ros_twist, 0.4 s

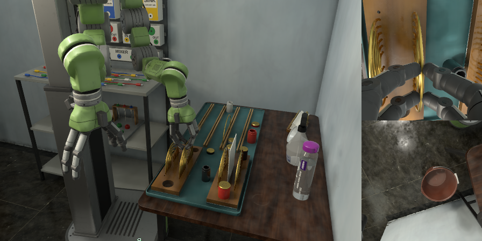R 202 -536 275, 0 0 -100, 48 88 0, 126, tips 18 -74 147, 18 74 147, -18 74 147, -18 -74 147. L 376 -196 129, 16 -2 -99, 97 -18 16, 0, tips 18 8 148, 18 -8 148, -18 -8 148, -18 8 147. Base. Camera 511 -1138 698, -14 88 -45, 99 16 -1

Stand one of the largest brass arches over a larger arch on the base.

right_twist: {linear: {x: 0.000, y: 0.000, z: 0.000}, angular: {x: 0.00, y: 0.00, z: 0.00}}
right_gripper: {position: 0.126}
right_thumb: {thumb_x: 0.000, thumb_y: 0.000, thumb_z: 0.000}
right_index: {index_x: 0.000, index_y: 0.000, index_z: 0.000}
right_middle: {middle_x: 0.000, middle_y: 0.000, middle_z: 0.000}
right_ring: {ring_x: 0.000, ring_y: 0.000, ring_z: 0.000}
left_twist: {linear: {x: 0.000, y: 0.000, z: 0.000}, angular: {x: 0.00, y: 0.00, z: 0.00}}
left_gripper: {position: 0.015}
left_thumb: {thumb_x: 0.000, thumb_y: 0.033, thumb_z: 0.004}
left_index: {index_x: 0.000, index_y: -0.025, index_z: 0.004}
left_middle: {middle_x: 0.000, middle_y: -0.022, middle_z: 0.004}
left_ring: {ring_x: 0.000, ring_y: 0.025, ring_z: 0.005}
cmd_vel: {linear: {x: 0.000, y: 0.000}, angular: {z: 0.000}}
